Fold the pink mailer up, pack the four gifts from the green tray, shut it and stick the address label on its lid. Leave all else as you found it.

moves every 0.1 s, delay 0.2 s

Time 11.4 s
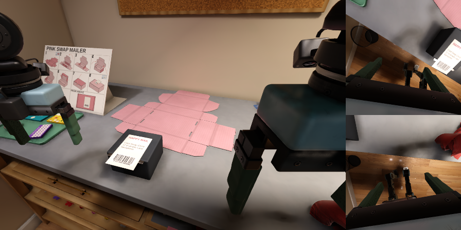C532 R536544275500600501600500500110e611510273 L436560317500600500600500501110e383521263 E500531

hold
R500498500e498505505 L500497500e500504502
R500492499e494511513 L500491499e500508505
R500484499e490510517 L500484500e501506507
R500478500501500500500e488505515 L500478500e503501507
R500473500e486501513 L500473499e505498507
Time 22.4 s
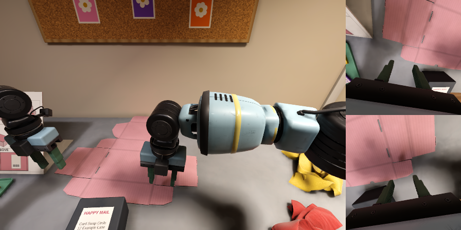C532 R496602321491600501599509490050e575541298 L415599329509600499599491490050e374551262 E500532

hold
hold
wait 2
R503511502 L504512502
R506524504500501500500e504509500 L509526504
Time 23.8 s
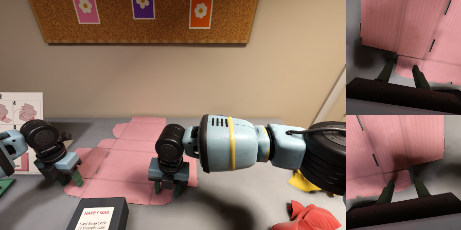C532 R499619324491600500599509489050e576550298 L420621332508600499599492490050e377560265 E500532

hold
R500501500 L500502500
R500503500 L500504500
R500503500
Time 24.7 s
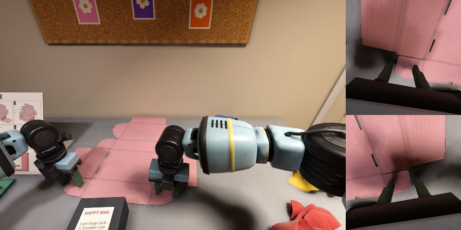C532 R499620324491600501599509489050e576551298 L419621332508600499599492490050e377560265 E500531

hold
R495503502 L505503500
R492502503 L510502499e502499503
R495502503 L513501499e502498503
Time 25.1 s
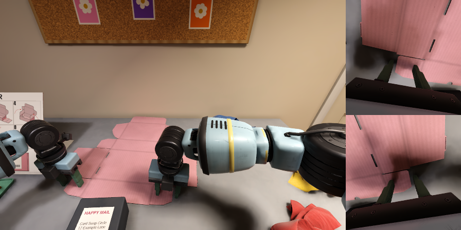C532 R499621324492600501599508489050e575551299 L419621332508600500599492490050e377560265 E500532

R503502502 L513501499e503499504
R513502501500499502500 L518501497499499498500
R521502500500498501500 L526501496
R529502499500498501500e528497496 L534502494500499499500
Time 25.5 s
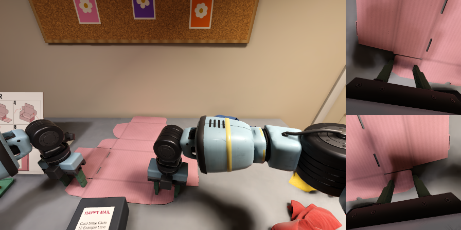C532 R499620325492600500599508489050e575551299 L423621332507600499599493491052e378559267 E500532

R534502499500498501500e530496495 L539502493500498499500
R538502499500497501500e536498492 L543501492500498498500
R540502499500497501500e537499490 L546501492499498497500
R541502499499498500500e537499488 L547501492499498497500
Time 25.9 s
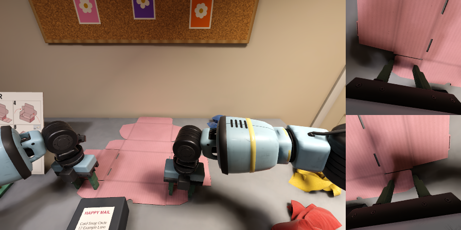C532 R512620324492600501599508493050e586550297 L436621329506600500600494494052e381560270 E500531

R541502499499498500500e534499487 L547501492500498498500
R539502499500497501500e533500486 L545501492500498498500
R536502499500497501500e531500485 L542501493500498498500
R530502499e523501488 L536501493
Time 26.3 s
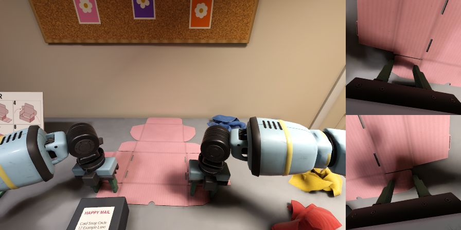C532 R529620324492600500600508497051e601549292 L453621326507600500600493497052e388561277 E500531

R524502499499499501500e519500489 L531501495500499498500
R516502499 L523501496
R510502500 L517501497
R504502500500499500500
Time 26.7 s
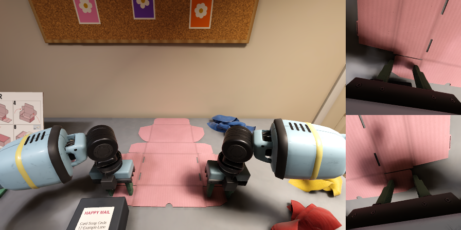C532 R541620324492600500600508499051e611549287 L465621324506600500600494500052e396563282 E500532

L507501499499500497500
hold
hold
R499502501 L504501500500501498500
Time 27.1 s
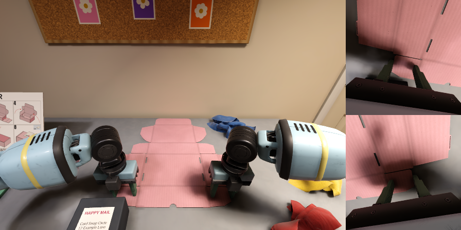C532 R543621324492600500600508500051e613549286 L467621324507600500600493501052e398563283 E500531

R499501502500501501500 L502500500
R499497502 L502497501
R499493502 L503493501
R497487501 L504487500
R494483500 L506483499
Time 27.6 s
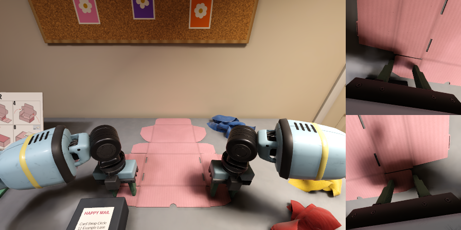C532 R543620325492600500600508499051e613549286 L467620324508600500600492500051e397563283 E500531

R490480500 L509480500
R487479500 L513479500
R482481501 L517480500
R479484501 L521484500
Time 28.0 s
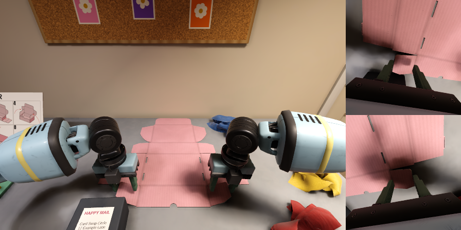C532 R541613325492600500600508499051e613546286 L469613324508600500600492500051e398560284 E500531

R477489501500500503500e486493507 L522490500500501498500e514493509
R477496501500499504491 L522496500500501496490
R478503501500499506500 L522503500500500494500
R478509501500500508480 L522509500499500492482
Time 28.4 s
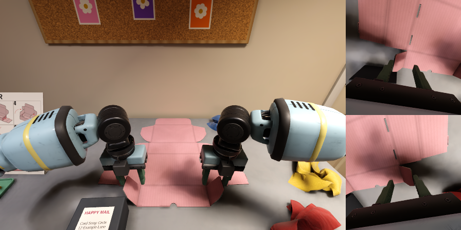C532 R533605325491600500600509499052e607541290 L477605324508600500600492500050e404556289 E500532

R479517501499500511500 L520518500499501490500
R480525501499499513473 L517525500499501488492
R482533501499499515500 L514531500498500486500
R485538502499500515489 L511535500498500487500
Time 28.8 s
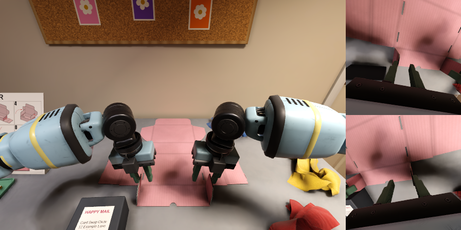C532 R526603326481598501598519499043e605542291 L485604325519598502598481499022e405557290 E500531

R489532502499500514500 L512525502500500487500
R491518500501500511500 L510517500501500490497
R495519500500501507500 L506519499500500493500
R497518500499500504500 L503519500499500496500
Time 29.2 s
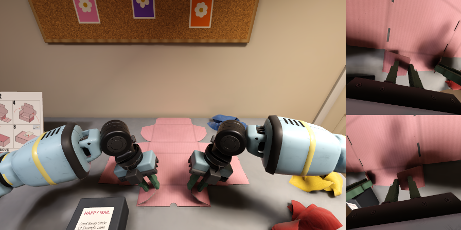C532 R520613325462593500593538500024e608552289 L490613324537593501593463500026e403566286 E500532

R498508501500500502500 L501510501
R500505500 L500504501
R505488500499500497500e500487501 L495488501499501503500
R512469501499500492504e501473501 L487469501499501508503
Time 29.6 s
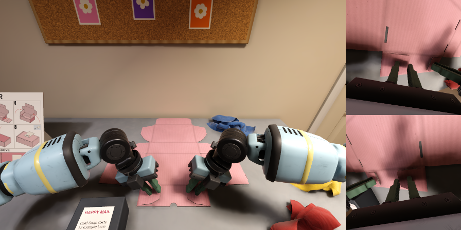C532 R519617325458591500591542499021e609557288 L491617324542591501591458500022e402571285 E500531

R521453504500500486500e497462502 L478453503500500514500e502462509
R529452508500500482514 L471451508501500518513e506458510
R535467523500500483500 L466467524500500517500e508468508
R538487539500500487521 L463488540500500513507e509482506
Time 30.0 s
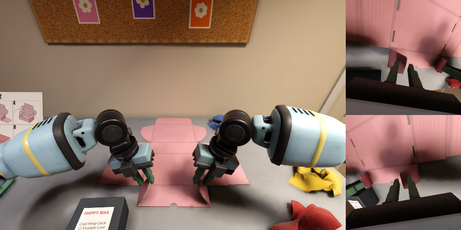C532 R528601327475597500597525499021e609543288 L483601325524597500597476500035e403557287 E500531

R533502551501500491500 L467502550501500509500e513492507
R526508555503500494503 L474508555503500506503e517496508
R517514557505500496500 L483513558505499504500
R510516559507500498504 L490516559507499502504
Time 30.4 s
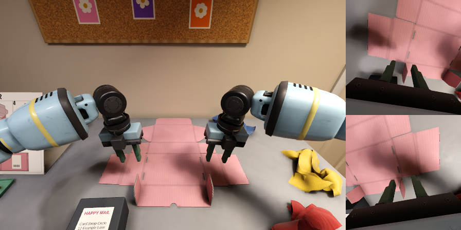C532 R540599343489599501599511499046e605540290 L470599342511599501599489500045e406552289 E500531

R506518558508500500500 L494518556508500500500
R505518554508501500500e462512511 L495518553508500500500
R504519539506501500500e467513509 L496519539506499500500
R501520522e477515505 L499522521
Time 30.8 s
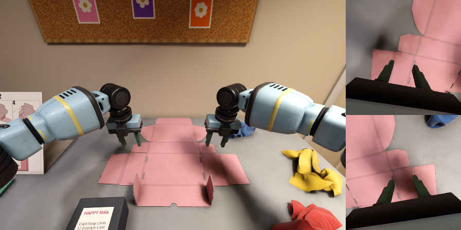C532 R545605367491599509600509499049e592545295 L465605366509599509600491500049e418553294 E500532

R500518509e488512502 L500518509502500500500
hold
hold
R500500500
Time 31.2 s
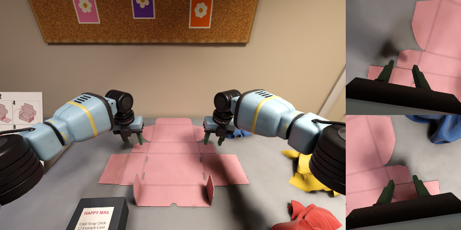C532 R546612375491599513600509499049e581551297 L465613374509599513600491500049e429557296 E500531

R500501500 L500501500
R500509500 L501509501
R500519501501499499500 L502519501
R499521501 L504521501
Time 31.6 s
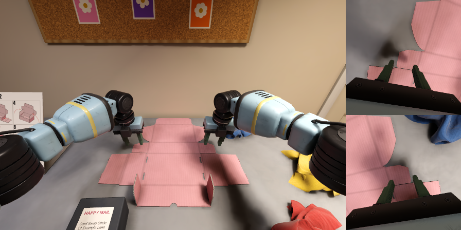C532 R545613376491599513600509499049e581551298 L465613375509599514600491500049e429557296 E500532

R498516500 L503516501
R495508500 L505508500
R492504500 L508504500
R495503498 L511502499
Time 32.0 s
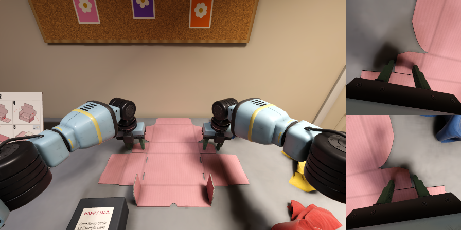C532 R545620376492599514600508500050e580555297 L466620375509599514600491500050e431561296 E500532

R502503496499500501500 L513502497499500500500
R510503490497500501500 L517502490497500500500
R517503483495500501500 L523502483496501499500
R518503476493499501500 L525502476494501498500
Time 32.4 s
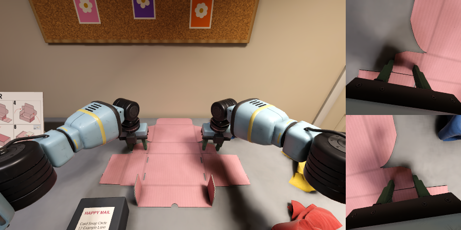C532 R545620375492599514600508500050e581555297 L469620374507599513600493501051e434561297 E500532

R514503471492499501500e528495493 L521502472492501498500e493500498
R508503472492499501500 L515502473492501498500
R503503478494500501500 L511502478494500498500
R500503486496500502500 L507502486496500498500
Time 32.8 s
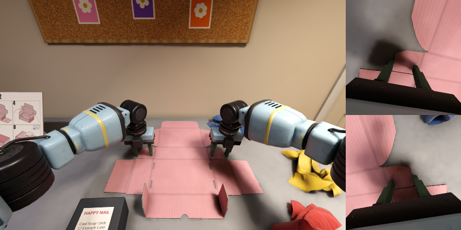C532 R553620364493600504600507500050e593553295 L477621364507600503600493500051e432561296 E500531

hold
hold
hold
R498502498
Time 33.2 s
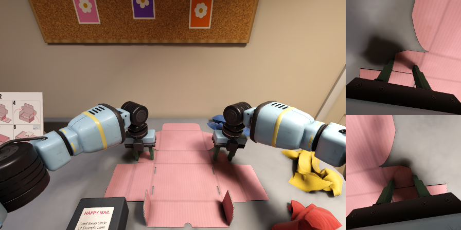C532 R553620361492600502600508500050e596553294 L477621360507600501600493500051e430561296 E500531

L503501499
R498498499 L503498499
R497494499 L504493499
R495487500 L505487499
R493483500 L507483499
R490480500 L510480499
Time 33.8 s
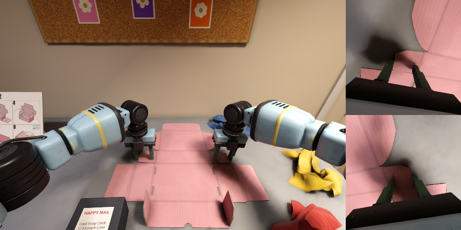C532 R553619361492600501600508500051e596553294 L478619360508600500600492500051e430561296 E500532

R486479500 L514478500
R481480500 L519480500
R478484500 L522484500
R476490500 L524490500500501498500
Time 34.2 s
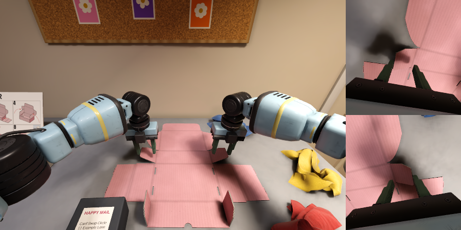C532 R550610361492600501600508500051e595549295 L481610360508600500600492501051e432557297 E500532

R477497500500499503491e489496503 L523496500500501496491
R477504500500499506500 L523503500500501494500
R478510500499500509481 L522510500500501492482
R479519500498500511500 L521518500499500490500
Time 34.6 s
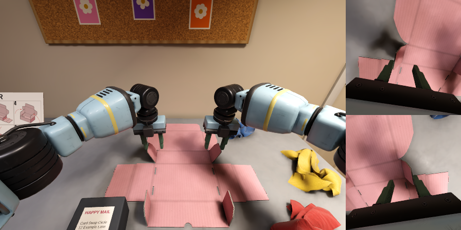C532 R542604362491600502600509500044e590546297 L488604361509600501600491500043e438554298 E500532

R482526500498499512493 L519525500498500488492
R485532501499500513500 L516532500498500486500
R490535501499500513500 L511535500498500487500
R488523502500500513500 L511524502500500487500e490518497
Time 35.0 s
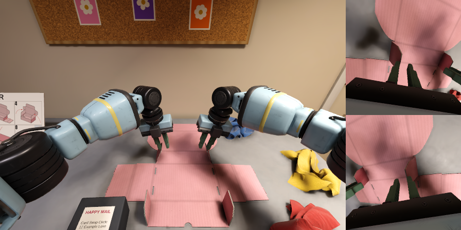C532 R533605362475597501597525501023e589549297 L498605361525597501597475499022e440556299 E500531

R490516499501500510496 L509516500501500489497
R494518499500500507500 L506518499500500493500
R498517500500500504500 L503518501500500496500
R499509501500500502500 L501509501
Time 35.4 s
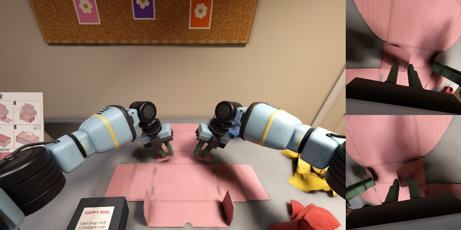C532 R529616361460592501592540500021e591557296 L502616360540592500592460500022e437564297 E500531

R500505500 L500505501500500500500
R506487500499500496500 L494487501499500504500
R514467499499500491505e504472502 L486467500499500509505
R524451494500500485500e508459500 L476451495500501515500
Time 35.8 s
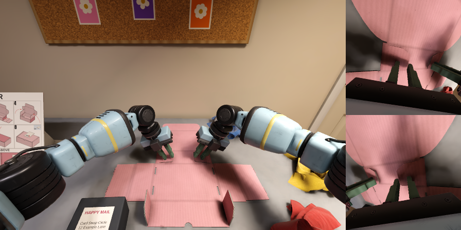C532 R530616361460592501592540500022e592559294 L501616360540592500592460500022e436565296 E500531

R532451486500500481515 L468451486500501519511
R536469475499500483500 L464469475500500517500e470474497
R536490464499500487500 L464490465500500513500
R540505461499500491507 L459504463499500509506
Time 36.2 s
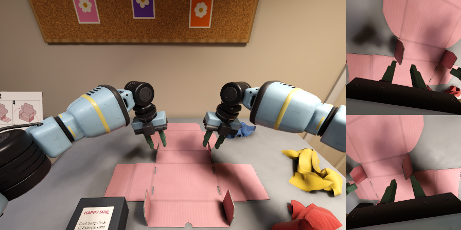C532 R540598357480598501598520500037e596545294 L491598356520598500598480500038e432555297 E500532

R547513464499499495500 L452513466499500505500
R553520470499500498505e547505469 L446521470499500502506
R554525474 L444525475
R544526481 L454526482
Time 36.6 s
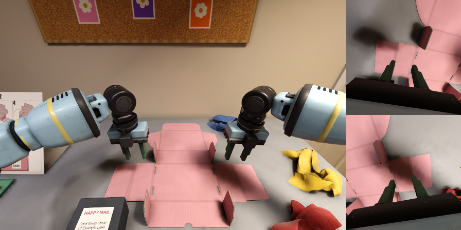C532 R559601342491600501600509500049e613542285 L472601341509600501600491500049e412554292 E500532

R527527489 L473527489
R511519496 L490520496
R503510499 L496510499
R500502500 L499502500
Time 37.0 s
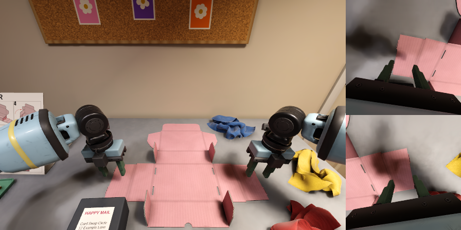C532 R575612336491600500600509500049e627547275 L456612335509600500600491500050e395560282 E500531

hold
hold
R501511504500499500500 L501511502
R502520507 L501520504e503505502
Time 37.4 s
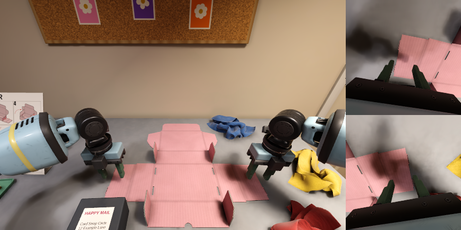C532 R575613336491600500600509500049e627548274 L455614335509600500600491500050e394561282 E500531

R501520506e496506504 L502520503
R499513503 L503512502
R495505500 L505506500
R493502499 L507502500
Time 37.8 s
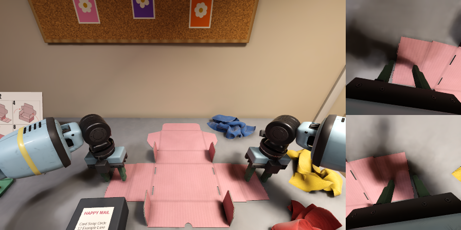C532 R576620338491600500600509500049e626550275 L456620336509600500600491500050e395562282 E500532

R494498500 L506498500
R496493500 L504493500
R495486500 L505486500
R493482500 L507482500500500499500
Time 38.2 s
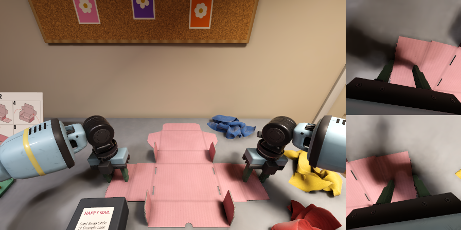C532 R574620338492600500600508500050e625550277 L458620336508600500600492500051e397563283 E500531

R489479500 L511479500
R484478500 L516478499
R480479500 L521478499
R479482500 L521483499
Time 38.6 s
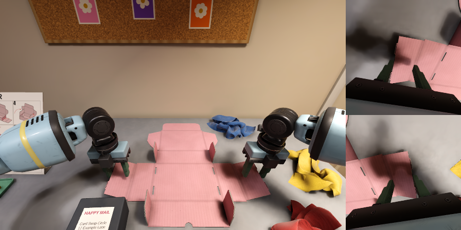C532 R572612338493600500600507500051e625548277 L460612336507600500600493501051e398560284 E500531

R494492500500499503500 L506492500500500497500
R512503500500499503507e509500492 L488503500500500496507
R519515500500500504500e511506491 L481516500500500496500
R514524500500500503515e508510493 L484525499500500497516e487510490
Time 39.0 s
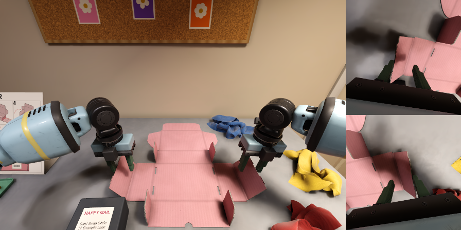C532 R569607337491600500600509500050e623545278 L463607336509600500600491501050e401557286 E500531

R508528500500500503500 L492528500500500498500e494511494
R500523500 L501522501500500498500e499509497
R493513499500500501500 L508513500e503505501
R487499500 L512499500e506500504
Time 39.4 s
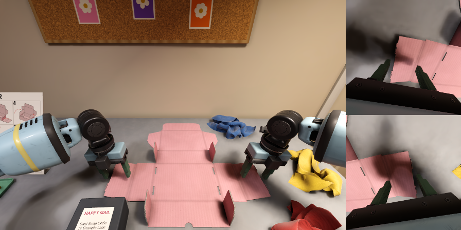C532 R574616338487599500599513501068e626549275 L458616336513599500599487500068e395561282 E500531

R485484500 L514484500e508494506
R484472500500500500497 L516472500500500499497e508488507
R479464501 L521464500
R477464501500500502490 L524463500500501499490
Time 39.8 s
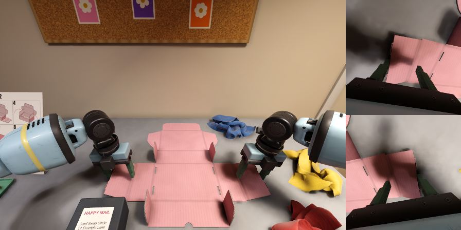C532 R568612338488599500599512500068e624548278 L463612336513599500599487501068e399560285 E500531

R473463501 L529462500500501498500
R468465500500500503492 L533465500500500497491
R463470500500500505500e483486512 L537471500500500495500
R460477501500500506491 L540477500500500494492
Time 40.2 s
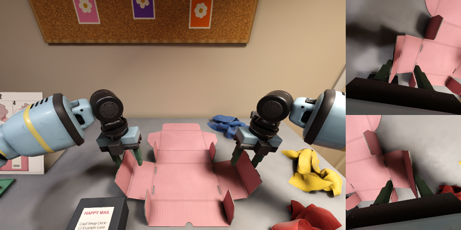C532 R559598338486599500599514500052e621543280 L473598336515599500599485500052e403555288 E500532

R460487501500500508500 L541486500500500492500e520496508
R462494501500500510492 L539494500500500490492
R465501501500500511500 L535502500500500489500
R472503500500500509496 L527503500500500491496
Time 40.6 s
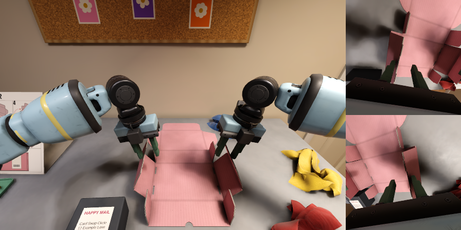C532 R542589338476597500597524500035e614539285 L489590336524597500597476500036e413551293 E500531

R499491500500500498500 L501490500500500502500
R523478501500497487510 L477477497501502514504
R519482508502483485500e484480506 L483481482504516516500
R501496517504468488517e471489513 L501496466505532513505
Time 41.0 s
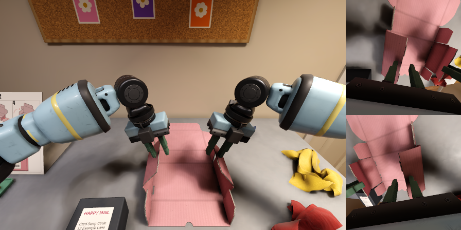C532 R537587337473596500596527501030e611540286 L495587336527596500596473500031e417552294 E500532

R490508523504459491500e464499517 L513508458506542511500
R487514525504456493512e462505518 L517514455506545510506
R485513525504455494500 L521513456506545509500
R485516524504455494513 L525518460505545509500e523499505
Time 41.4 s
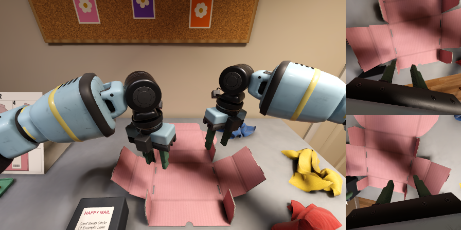C532 R536587346491600497584509554064e596536293 L497587319507600502584495445046e421547295 E500532

R485522526504455496500 L536525472504543506500
R486529527503456497512 L547532484503540504504
R488539525502459499500 L552538491502539503500
R490544521501465500500 L548537494501536502500
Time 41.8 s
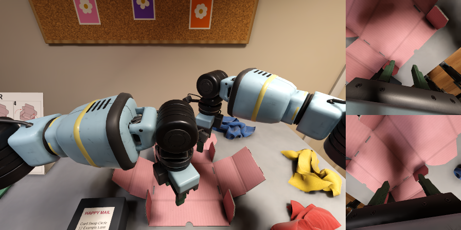C532 R530597357500600499533501594090e579542298 L512598306499600507534507406050e436550298 E500531

R494541513501478500500 L532534496501522501500
R497531505 L514528498501508500500
R500517501 L503516500
hold
